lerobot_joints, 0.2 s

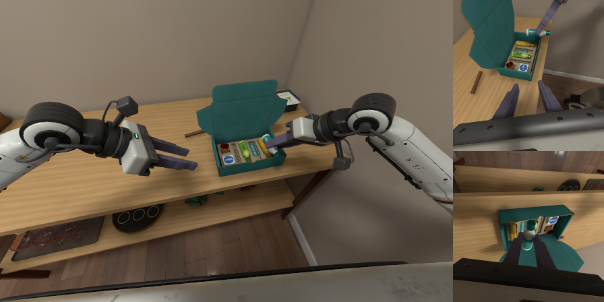R joints 33 54 -28 126 -116 79 -131, 478 -189 129, 46 38 -80, -11 92 37, 29. L joints 49 56 -47 130 -101 67 3, 416 86 161, 29 -61 -74, -88 -47 5, 49. Torso joints 393. Base. Head -4 50. Camera 147 -6 508, 64 -5 -77, -7 -100 0
{"right_j1.pos": 32.9, "right_j2.pos": 53.9, "right_j3.pos": -28.0, "right_j4.pos": 125.8, "right_j5.pos": -116.3, "right_j6.pos": 78.7, "right_j7.pos": -131.5, "right_grip.pos": 23, "left_j1.pos": 49.2, "left_j2.pos": 55.9, "left_j3.pos": -46.6, "left_j4.pos": 130.2, "left_j5.pos": -101.2, "left_j6.pos": 67.3, "left_j7.pos": 2.8, "left_grip.pos": 39, "t1.pos": 392.8, "forward.pos": 0.0, "left.pos": 0.0, "turn_left.pos": 0.0, "pan.pos": -4.1, "tilt.pos": 50.0}

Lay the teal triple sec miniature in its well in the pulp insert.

{"right_j1.pos": 43.5, "right_j2.pos": 43.2, "right_j3.pos": -41.7, "right_j4.pos": 119.9, "right_j5.pos": -132.9, "right_j6.pos": 85.6, "right_j7.pos": -132.9, "right_grip.pos": 18, "left_j1.pos": 49.1, "left_j2.pos": 56.0, "left_j3.pos": -46.5, "left_j4.pos": 130.3, "left_j5.pos": -101.2, "left_j6.pos": 67.2, "left_j7.pos": 2.7, "left_grip.pos": 39, "t1.pos": 392.9, "forward.pos": 0.1, "left.pos": 0.0, "turn_left.pos": 0.0, "pan.pos": -4.1, "tilt.pos": 50.0}
